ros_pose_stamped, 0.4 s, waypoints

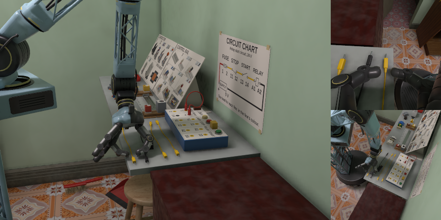R 347 -313 14, -28 -62 -73, -91 40 1, 20, tips 0 -23 158, 30 125 157, 0 20 160, -30 122 159. Camera -226 -1225 565, 58 74 -34, 79 -62 0
pose: {position: {x: 0.3467, y: -0.3132, z: 0.0144}, orientation: {x: 0.510, y: -0.779, z: 0.194, w: 0.308}}
gripper: {position: 0.0201}
thumb: {thumb_x: 0.0000, thumb_y: -0.0230, thumb_z: 0.1581}
index: {index_x: 0.0303, index_y: 0.1250, index_z: 0.1566}
middle: {middle_x: 0.0000, middle_y: 0.0203, middle_z: 0.1599}
ring: {ring_x: -0.0303, ring_y: 0.1222, ring_z: 0.1592}

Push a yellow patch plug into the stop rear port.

pose: {position: {x: 0.3468, y: -0.3133, z: 0.0074}, orientation: {x: 0.510, y: -0.779, z: 0.194, w: 0.308}}
thumb: {thumb_x: 0.0000, thumb_y: -0.0233, thumb_z: 0.1578}
index: {index_x: 0.0303, index_y: 0.1241, index_z: 0.1569}
middle: {middle_x: 0.0000, middle_y: 0.0205, middle_z: 0.1606}
ring: {ring_x: -0.0303, ring_y: 0.1249, ring_z: 0.1566}
